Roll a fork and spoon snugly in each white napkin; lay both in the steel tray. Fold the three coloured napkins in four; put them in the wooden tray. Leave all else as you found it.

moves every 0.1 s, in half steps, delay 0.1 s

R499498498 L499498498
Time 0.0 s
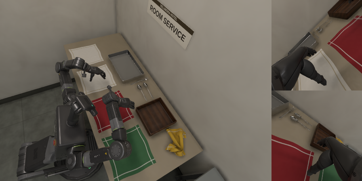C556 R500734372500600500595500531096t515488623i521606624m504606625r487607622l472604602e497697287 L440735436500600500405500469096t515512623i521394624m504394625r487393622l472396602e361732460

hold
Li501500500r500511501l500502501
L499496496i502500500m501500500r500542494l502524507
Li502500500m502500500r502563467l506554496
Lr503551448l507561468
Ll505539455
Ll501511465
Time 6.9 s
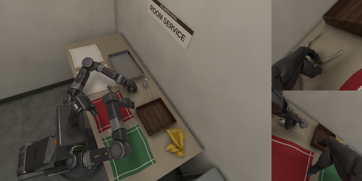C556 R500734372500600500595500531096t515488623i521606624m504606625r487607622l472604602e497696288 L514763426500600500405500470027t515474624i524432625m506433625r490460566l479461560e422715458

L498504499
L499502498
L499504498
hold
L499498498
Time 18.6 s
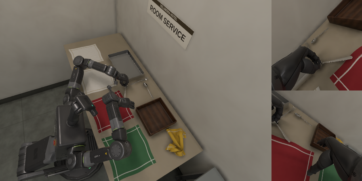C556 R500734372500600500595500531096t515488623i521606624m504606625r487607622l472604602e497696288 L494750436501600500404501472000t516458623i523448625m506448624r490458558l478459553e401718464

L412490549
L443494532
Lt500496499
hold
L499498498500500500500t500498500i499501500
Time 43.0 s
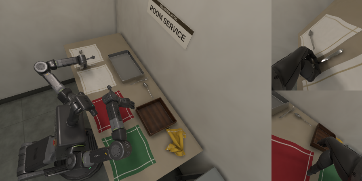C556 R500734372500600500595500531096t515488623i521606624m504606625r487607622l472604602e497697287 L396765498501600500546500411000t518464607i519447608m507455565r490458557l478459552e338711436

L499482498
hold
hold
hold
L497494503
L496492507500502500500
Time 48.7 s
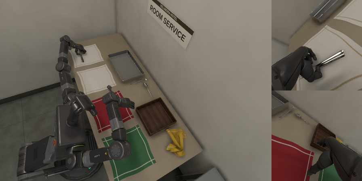C556 R500734372500600500595500531096t515488623i521606624m504606625r487607622l472604602e497697287 L378764541500600500407500462012t517472607i518435608m506456571r490458562l478460555e363733461

Lr500501503
L499498496m500500501l501500502
Lr500500501
Ll500500502
Ll500500502
hold
L505478488
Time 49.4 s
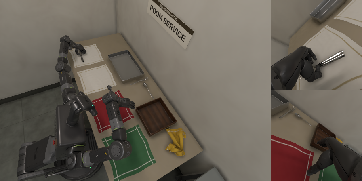C556 R500734372500600500595500531096t515488623i521606624m504606625r487607622l472604602e497697287 L378764541500600500408500462011t517472607i517434608m506456574r490460566l478460559e362733461

L513450473500496500500l501501501e466488482
L525432454502494499500e437486467
L535440439502494499500
L543458430499496498500
L546472427499496498500
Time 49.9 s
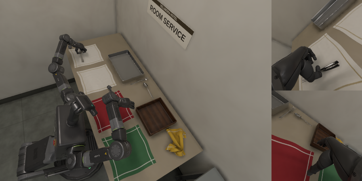C556 R500733371500600500595500531096t515488623i521606624m504606625r487607622l472604602e497697287 L384752531499600501409500458011t517472607i517434608m506456574r490460566l479461560e351731454

L539480439499496498500
L520488466
hold
hold
hold
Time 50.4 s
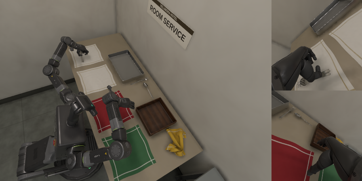C556 R500734372500600500595500531096t515488623i521606624m504606625r487607622l472604602e497697287 L391749522500600500410500456011t517472607i517434608m506456574r490460566l479461560e342731448

L516494500
L536492503
L557494503
L573494501
L589492498
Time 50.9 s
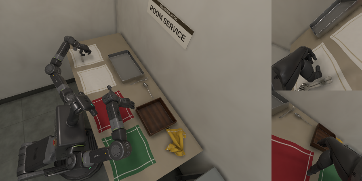C556 R500734372500600500595500531096t515488623i521606624m504606625r487607622l472604602e497697287 L400748523500600500410500456011t517472607i517434608m506456574r490460566l479461560e345731451

L598490494
L603490488
L603490484
L603490482
L604492478
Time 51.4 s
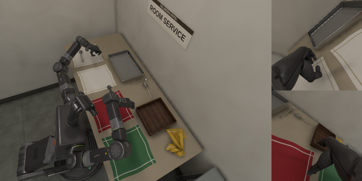C556 R500734372500600500595500531096t515488623i521606624m504606625r487607622l472604602e497697287 L426746521500600500410500456011t517472607i517434608m506456574r490460566l479461560e358733459

L600492472
L601494468
L599492467
L598494465
L597492461
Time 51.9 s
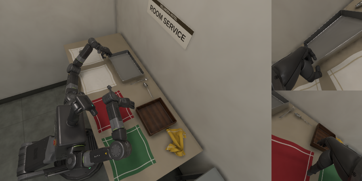C556 R500734372500600500595500531096t515488623i521606624m504606625r487607622l472604602e497697287 L453745514500600500410500456011t517472607i517434608m506456574r490460566l479461560e380744467

L596494457
L595494453
L593496454e574502496
L592496450500500500500
L591498448
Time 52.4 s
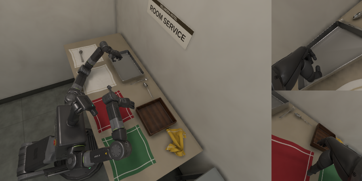C556 R500734372500600500595500531096t515488623i521606624m504606625r487607622l472604602e497697287 L479745502500600500410500456011t517472607i517434608m506456574r490460566l479461560e402747468

L589498447
L588498443
L586498441
L587500439
L586502435
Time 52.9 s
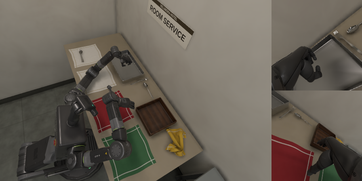C556 R500734372500600500595500531096t515488623i521606624m504606625r487607622l472604602e497697287 L503745488500600500410500456011t517472607i517434608m506456574r490460566l479461560e422747464

L583504434
L581504432
L578504431
L577506427
L574508428
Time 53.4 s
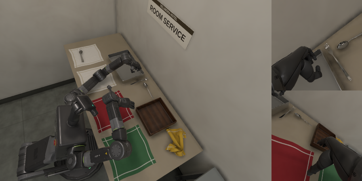C556 R500734372500600500595500531096t515488623i521606624m504606625r487607622l472604602e497697288 L525747471500600500410500456011t517472607i517434608m506456574r490460566l479461560e439746455

L572512424e554490456
L570514423
L566518422
L562526423
L551532430
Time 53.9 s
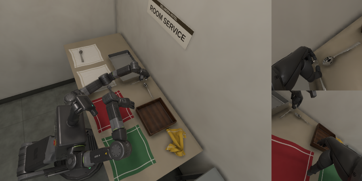C556 R500734372500600500595500531096t515488623i521606624m504606625r487607622l472604602e496696288 L544752451500600500410500456011t517472607i517434608m506456574r490460566l479461560e453744443

L538532442
L524530460
L514526475
L505516488
hold
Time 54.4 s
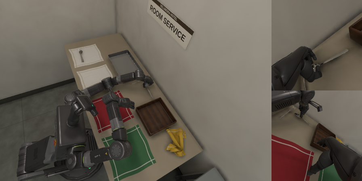C556 R500734372500600500595500531096t515488623i521606624m504606625r487607622l472604602e496696288 L552760440500600500410500456011t517472607i517434608m506456574r490460566l479461560e460747436

hold
hold
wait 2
Le496484507
Le488470518
L498494499e486462518
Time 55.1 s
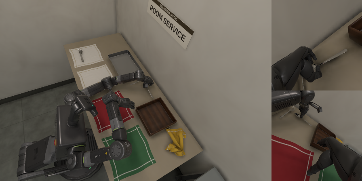C556 R500734372500600500595500531096t515488623i521606624m504606625r487607622l472604602e496696288 L552761440500600500410500456011t517472607i517434608m506456574r490460566l479461560e459747436

Le489464513
Le489462511
Le490462509
Le491462505
Le492462502
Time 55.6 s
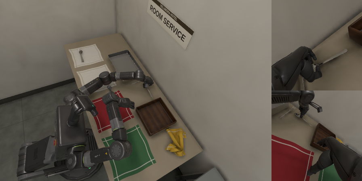C556 R500734372500600500595500531096t515488623i521606624m504606625r487607622l472604602e497696288 L552761440500600500410500456011t517472607i517434608m506456574r490460566l479461560e455737441

Le494462500
Le496466499
Le495460495
hold
hold
